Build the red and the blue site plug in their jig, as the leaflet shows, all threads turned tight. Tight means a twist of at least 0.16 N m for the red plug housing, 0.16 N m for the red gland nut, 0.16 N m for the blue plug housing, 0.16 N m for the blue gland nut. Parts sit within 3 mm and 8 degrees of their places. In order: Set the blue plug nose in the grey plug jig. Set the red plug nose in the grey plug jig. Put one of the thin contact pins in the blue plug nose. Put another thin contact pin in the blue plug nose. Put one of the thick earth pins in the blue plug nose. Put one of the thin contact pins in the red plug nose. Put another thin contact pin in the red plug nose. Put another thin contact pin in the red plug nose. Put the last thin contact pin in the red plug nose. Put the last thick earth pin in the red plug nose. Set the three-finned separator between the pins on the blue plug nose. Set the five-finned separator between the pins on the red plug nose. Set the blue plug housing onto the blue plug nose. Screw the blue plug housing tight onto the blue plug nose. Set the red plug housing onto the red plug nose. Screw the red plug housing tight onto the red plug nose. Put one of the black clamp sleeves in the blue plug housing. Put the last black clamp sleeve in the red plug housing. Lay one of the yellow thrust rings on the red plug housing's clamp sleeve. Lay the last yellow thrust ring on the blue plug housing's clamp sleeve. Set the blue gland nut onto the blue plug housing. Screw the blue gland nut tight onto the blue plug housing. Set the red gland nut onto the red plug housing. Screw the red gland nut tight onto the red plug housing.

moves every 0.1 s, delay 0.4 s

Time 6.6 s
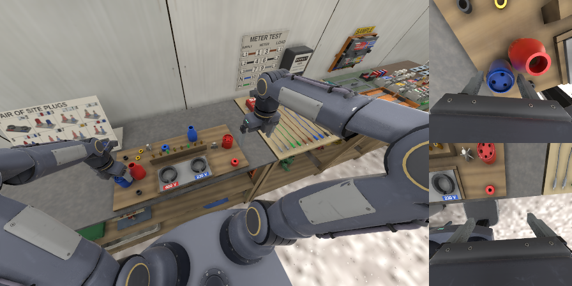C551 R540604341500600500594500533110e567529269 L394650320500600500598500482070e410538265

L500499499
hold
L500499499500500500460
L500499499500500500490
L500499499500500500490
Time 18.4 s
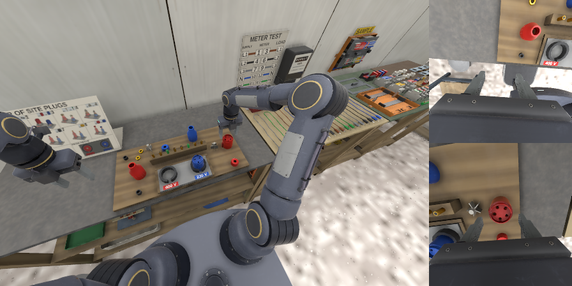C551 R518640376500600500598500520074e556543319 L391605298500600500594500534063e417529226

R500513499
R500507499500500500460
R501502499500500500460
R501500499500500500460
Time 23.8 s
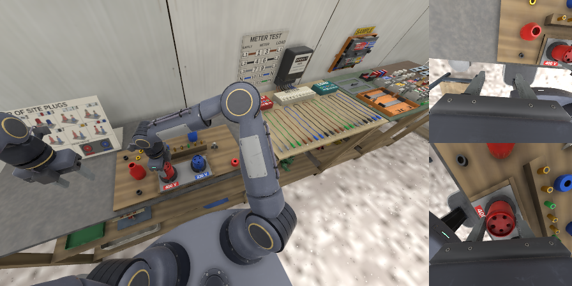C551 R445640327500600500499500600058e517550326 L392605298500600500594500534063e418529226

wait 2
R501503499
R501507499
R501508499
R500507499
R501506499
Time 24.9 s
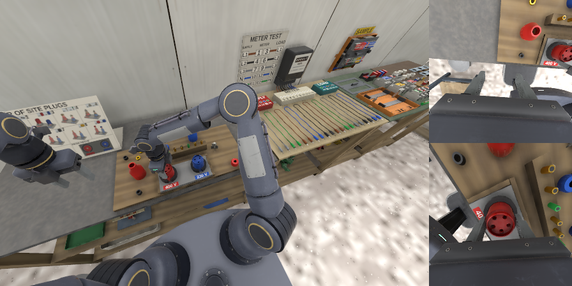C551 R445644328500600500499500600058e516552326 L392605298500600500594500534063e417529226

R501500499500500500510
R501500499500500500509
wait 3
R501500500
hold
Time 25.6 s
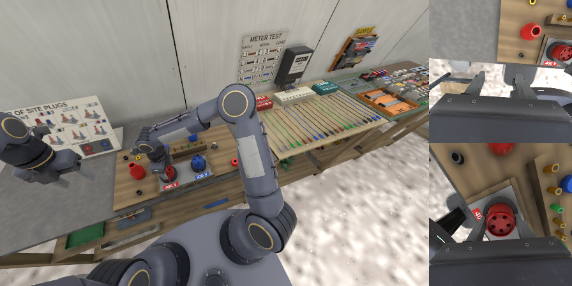C551 R445646328500600500499500600058e515552327 L392605298500600500594500534063e417529226

hold
hold
hold
hold
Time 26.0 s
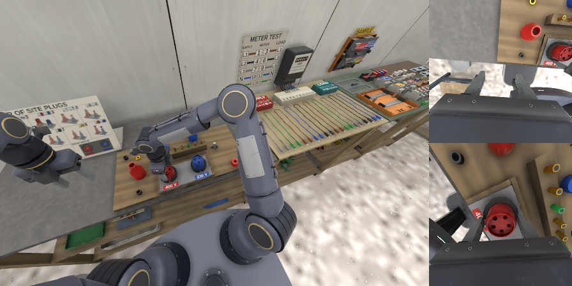C551 R445646327500600500499500600067e515552327 L392605298500600500594500534063e418529226

R501487499
R501475500500500500460
R503472501500503500460e510493497
R506476505500506500460
R514481515500511500500
R522484524500515500500
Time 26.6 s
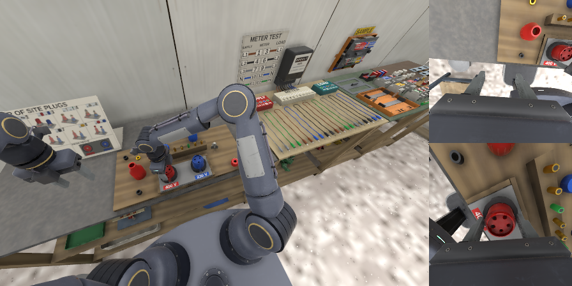C551 R445643327500600500499500600067e517551326 L392605298500600500594500534063e418529225

R531489533500519500469
R536493539500522500500
R538497541500523500500
R538499541500524500500
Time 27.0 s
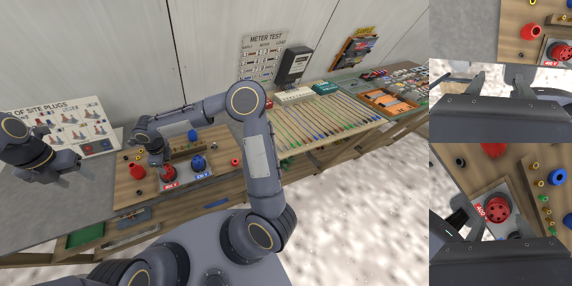C551 R448634332500600500510500599048e523547325 L392605298500600500594500534063e418529226

R538501541500524500500
R536503540500522500500
R535506538500522500500
R532508535501520500500
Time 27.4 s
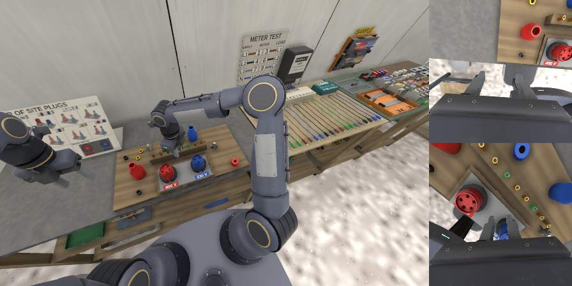C551 R463631348500600500541500591024e534545324 L392605298500600500594500534063e417529226

R524509526501515500500
R517509517500511500500
R508506508500506500500
hold
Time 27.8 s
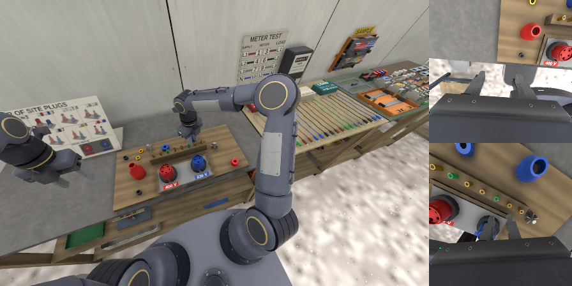C551 R477633364500600500568500574024e540546326 L392605298500600500594500534063e417529225

hold
hold
hold
hold
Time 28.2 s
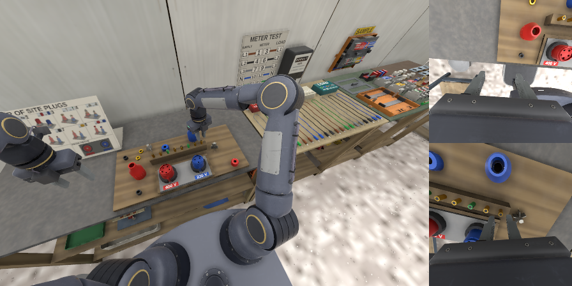C551 R483636370500600500577500564024e541547327 L392605298500600500594500534063e417529225

hold
R500499499
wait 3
R501508499e500505505
R501516499500501500500e499508508
R501521499
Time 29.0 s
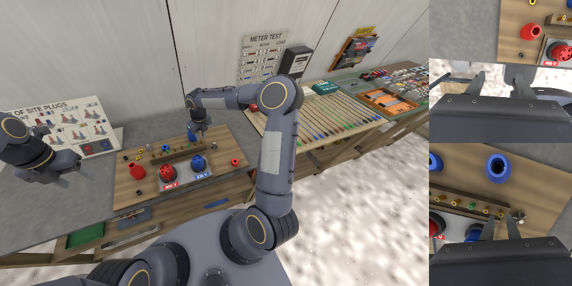C551 R483636370500600500577500564024e541547327 L392605298500600500594500534063e417529225

R500518500
R501512499
R501506499
hold
hold
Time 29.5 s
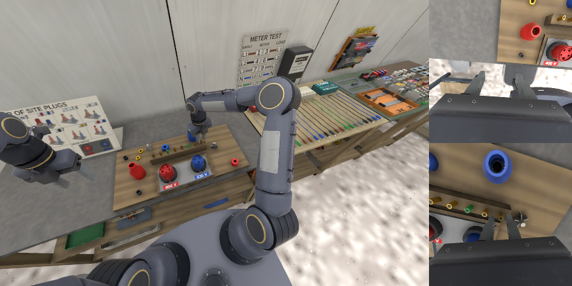C551 R483643370500600500577500564024e540550330 L392605298500600500594500534063e417529225

R501499499500500500476
hold
hold
hold
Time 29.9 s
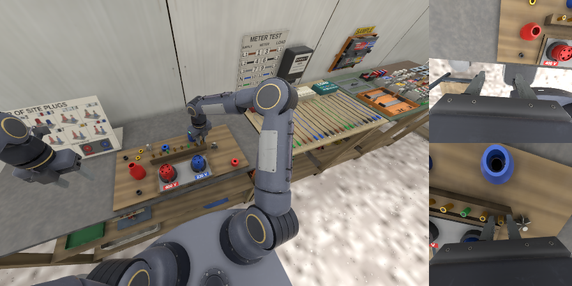C551 R483645370500600500577500564024e540551330 L392605298500600500594500534063e417529225

hold
hold
hold
hold
R500488500
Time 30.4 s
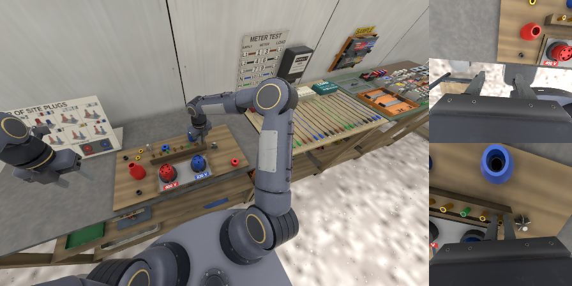C551 R483645370500600500577500564011e540551330 L392605298500600500594500534063e417529225

R500476500
R500469499
R501470497
R501472492
R500477485
R500477473
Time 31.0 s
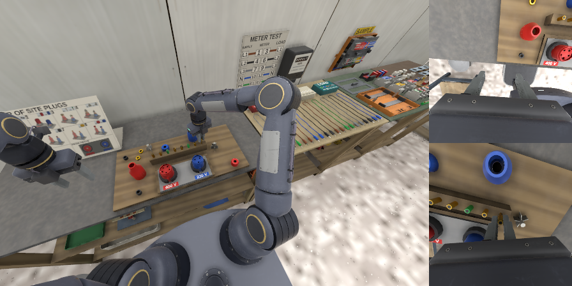C551 R483638370500600500577500563011e541548328 L392605298500600500594500534063e417529225

R500476463
R500479457
R500484456
R500492463
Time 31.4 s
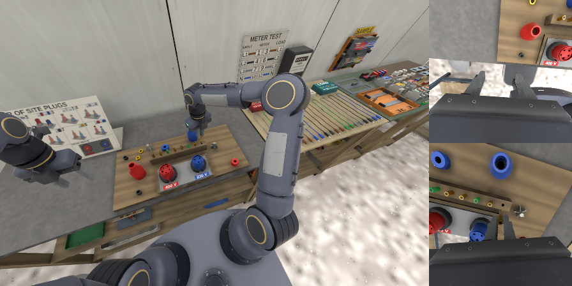C551 R482627364500600500577500564011e543543322 L392605298500600500594500534063e417529225

R500500471
R500508481
R500512489
R501509495
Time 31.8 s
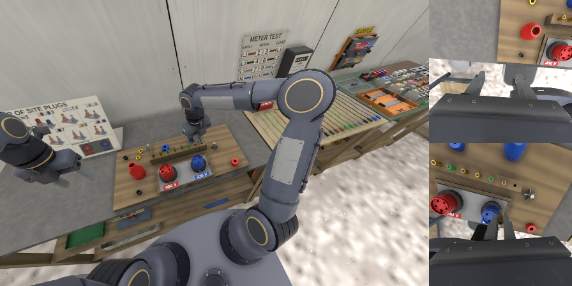C551 R482621348500600500577500564011e547536312 L392605298500600500594500534063e417529226

hold
hold
hold
R501502500
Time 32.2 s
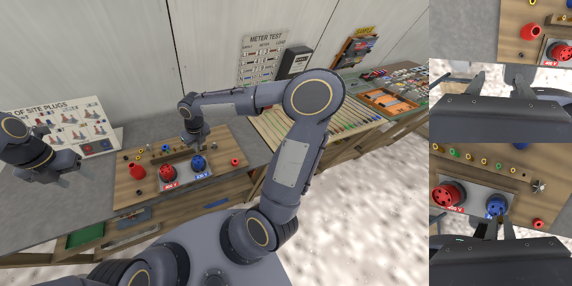C551 R482625343500600500577500564011e547536311 L392605298500600500594500534063e417529226

R501506500
R501508500
R501508500
R501509499
R501512499
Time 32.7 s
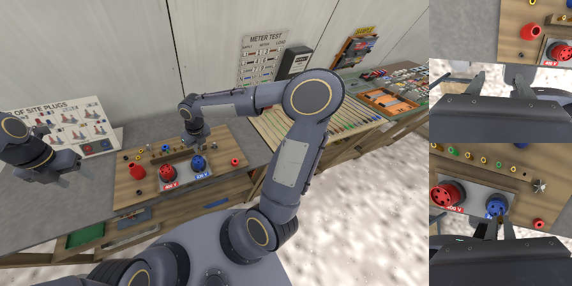C551 R482625343500600500577500564011e547536311 L392605298500600500594500534063e417529226

R501515499
R501517499e498506509
R501515499
R501512499
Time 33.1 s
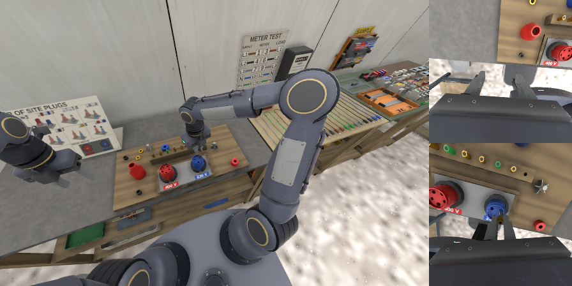C551 R482629343500600500577500563011e546537313 L392605298500600500594500534063e417529226

R501509499
R500506499
R500503499
hold
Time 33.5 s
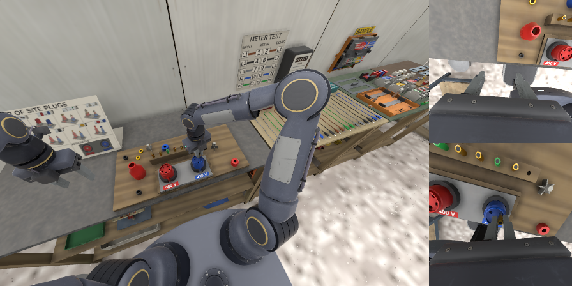C551 R482636343500600500577500564011e545539316 L392605298500600500594500534063e417529226

hold
R501500499500499500510
R501500499500499500506
R501500499500500500500
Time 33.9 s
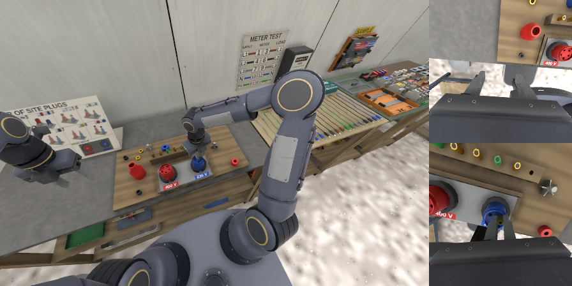C551 R482638343500600500577500564011e544539317 L392605298500600500594500534063e417529226

hold
hold
hold
hold
hold
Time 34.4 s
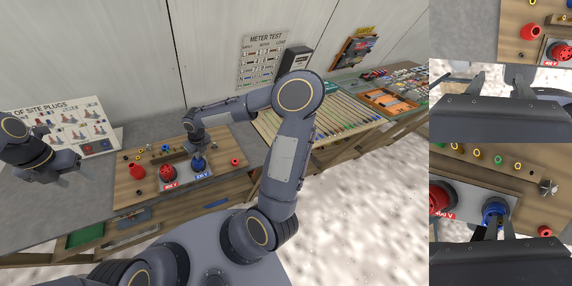C551 R482638343500600500577500564017e544539317 L392605298500600500594500534063e417529226

R500491500
R500483500500499500507
R499480504500496500500
R498484509500492500500
R494487521500487500500
R490490530500483500500
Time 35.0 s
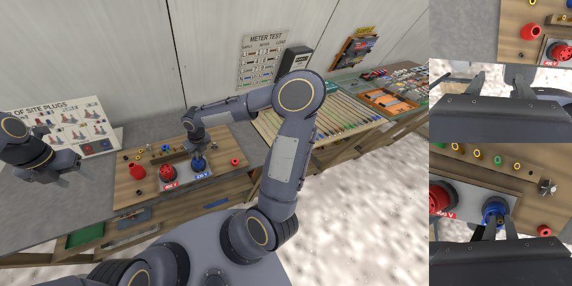C551 R482635343500600500577500564017e545539315 L392605298500600500594500534063e417529225

R487495537500479500500
R487501539501478500500
R489507534501480500500
R491512526501484500500
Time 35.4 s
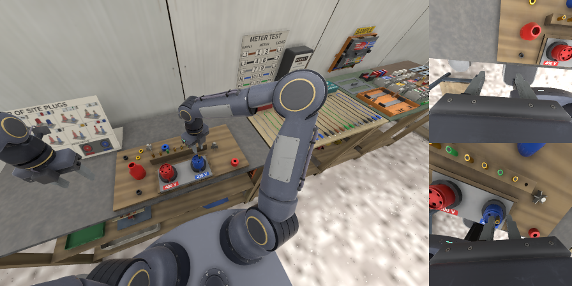C551 R479629351500600500565500576024e544541319 L392605298500600500594500534063e417529226

R495515515500487500500
R498515508500489501500
R499510503
R500504501501498500500
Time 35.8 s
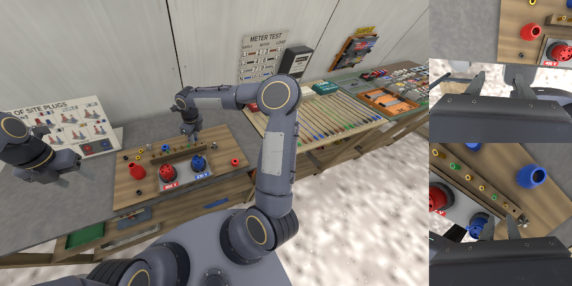C551 R475632365500600500541500591024e539548327 L392605298500600500594500534063e417529225

hold
hold
R501507499
R501516499
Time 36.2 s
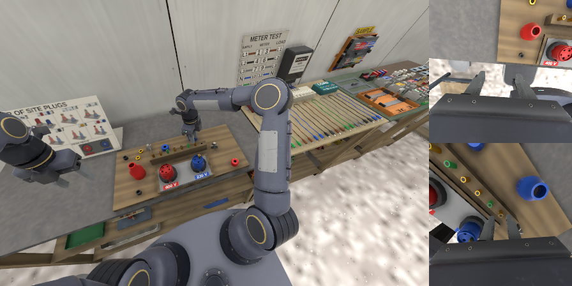C551 R474636367500600500531500595024e538551330 L392605298500600500594500534063e417529225

R501520499
R501518499e500509508
R501511499e501507506
R501505499e500503503
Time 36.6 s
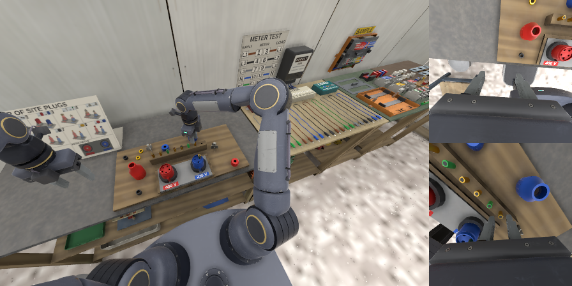C551 R474639367500600500531500595024e537552331 L392605298500600500594500534063e417529225

R500501499
hold
hold
R501499500500500501476
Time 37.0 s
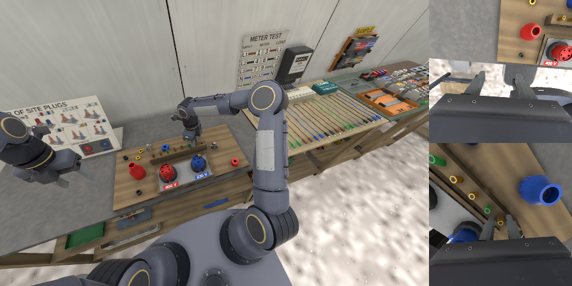C551 R474645367500600500531500595024e537554333 L392605298500600500594500534063e417529225

hold
R501499499
hold
hold
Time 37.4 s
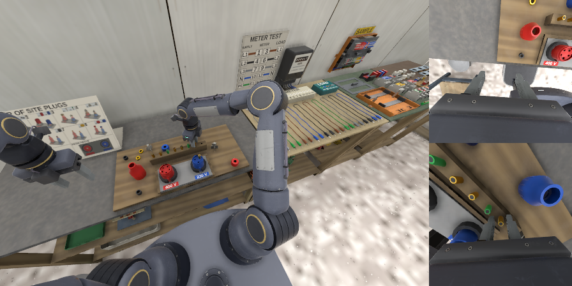C551 R474645367500600500531500595024e537554333 L392605298500600500594500534063e417529225

hold
hold
hold
R501488499
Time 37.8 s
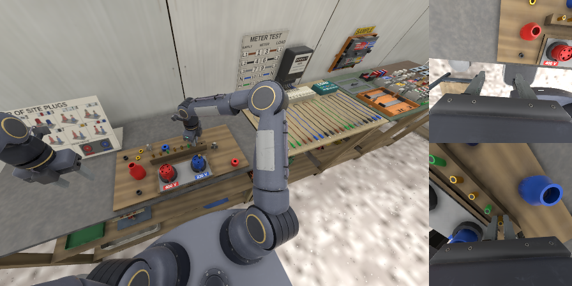C551 R474645367500600500531500595011e537554333 L392605298500600500594500534063e417529225

R501477499
R500469499
R501469498
R501472493
R502476486
R503477474
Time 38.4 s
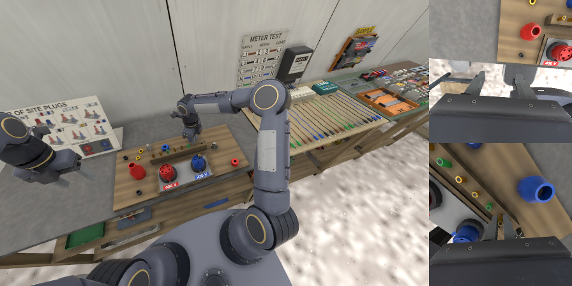C551 R474638367500600500531500595011e538552331 L392605298500600500594500534063e417529225

R504476465
R505479459
R505484458
R504493464
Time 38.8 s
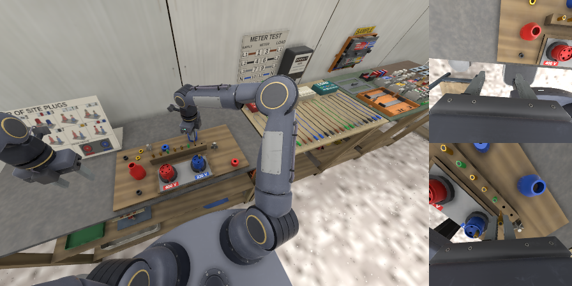C551 R474627362499600500531500595011e541546325 L392605298500600500594500534063e417529225

R503500472
R502508483
R502511490
R501508495
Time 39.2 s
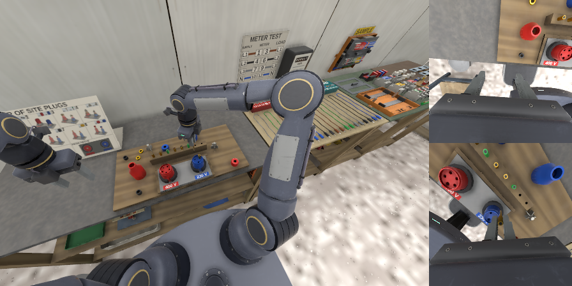C551 R476621346499600501531499595011e545539316 L392605298500600500594500534063e417529226

hold
R501500499
hold
hold
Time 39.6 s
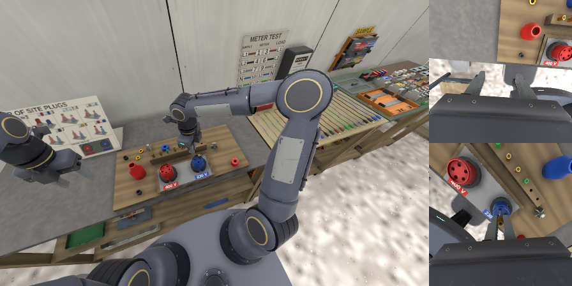C551 R476624341500600500531500595011e545538315 L392605298500600500594500534063e417529226

hold
R500503500
R500506500
R501508499
R501507499
R501509499
R501512499
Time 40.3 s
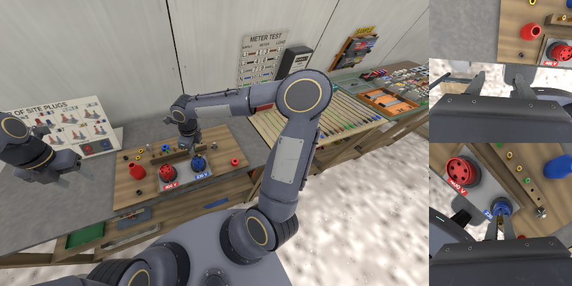C551 R476625341500600500531500595011e545539316 L392605298500600500594500534063e417529226

R501515499e497506509
R501516499
R500515499500500500500
R501513499
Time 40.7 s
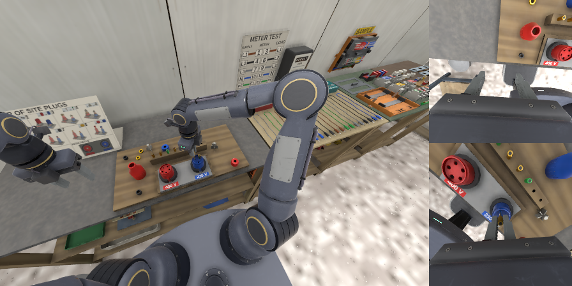C551 R476629341500600500531500595011e544540317 L392605298500600500594500534063e417529226

R501509499
R501505500
hold
hold
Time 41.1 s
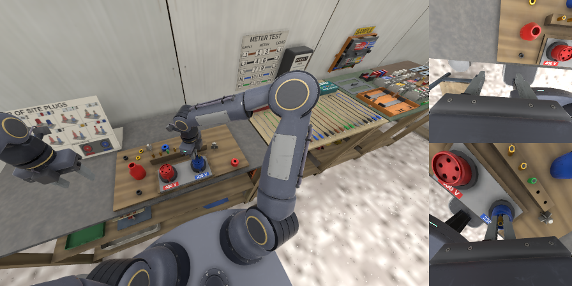C551 R476636341500600500531500595011e543542321 L392605298500600500594500534063e417529226

R501500499
hold
R501500499500500500510
R501500499500500500506
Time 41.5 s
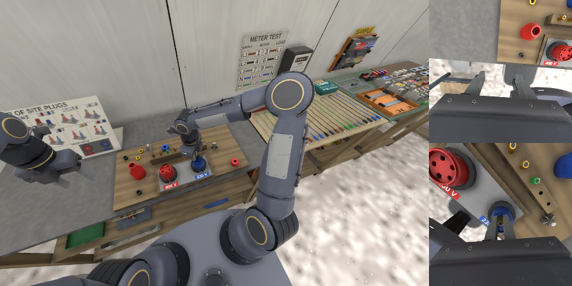C551 R476638341500600500531500595011e542542321 L392605298500600500594500534063e417529226

hold
hold
hold
hold
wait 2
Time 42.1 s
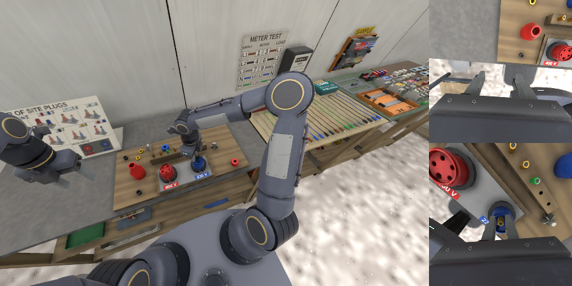C551 R476638341500600500531500595021e542542321 L392605298500600500594500534063e417529226

hold
R500490499
R500481501500502500507
R497480507500510500500
R494486515500519500500
R489493525500529500500
